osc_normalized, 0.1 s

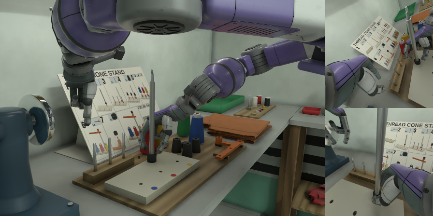R 514 95 73, -2 49 -87, 100 5 0, 37, tips 15 21 124, 24 73 125, 7 72 125, -10 41 66. L 576 273 184, 0 0 -100, -77 64 0, 10, tips 15 -29 124, 15 -64 125, 6 -43 75, -10 -40 66. Base. Camera 41 734 360, 55 -81 -21, -82 -57 1

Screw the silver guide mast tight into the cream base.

[0.001, 0.000, -0.020, 0.000, 0.000, 0.000, 0.23, 0.000, 0.000, 0.000, 0.000, 0.000, 0.000, 0.000, 0.000, 0.000, 0.000, 0.000, 0.000, 0.000, 0.000, 0.000, 0.000, 0.000, 0.000, 0.79, 0.000, 0.000, 0.000, 0.000, 0.000, 0.000, 0.000, 0.000, 0.000, 0.000, 0.000, 0.000, 0.000, 0.000, 0.000]
